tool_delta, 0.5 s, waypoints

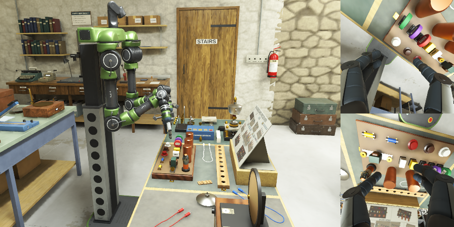R -13 582 1517, 12 99 1, -16 1 99, 69, tips 0 -44 145, 12 42 146, -12 43 146. L -23 586 1725, -3 100 -2, 45 0 -89, 69, tips 0 44 145, 12 -42 147, -12 -42 147. Base. Camera 801, 0 29 96, 100 1 0

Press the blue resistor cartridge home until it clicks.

R467494447503495496501t500499500i500500500m500500500 L500500497500500500501t500500500i500500500m500499500 B500500500
